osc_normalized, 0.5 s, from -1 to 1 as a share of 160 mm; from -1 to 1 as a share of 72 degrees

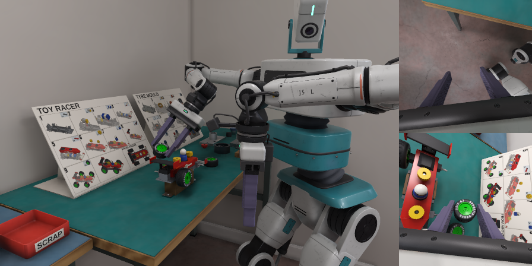R 493 -191 110, 64 -2 -77, 52 -73 45, 56. L 422 250 72, 0 0 -100, -50 -87 0, 73. Base. Camera 765 764 392, -39 -89 -22, -92 40 1

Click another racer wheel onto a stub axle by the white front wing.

[-0.381, 0.220, 0.319, -0.434, 0.101, 0.289, 0.29, 0.000, 0.000, 0.000, 0.000, 0.000, 0.000, -0.13, 0.000, 0.000, 0.000]
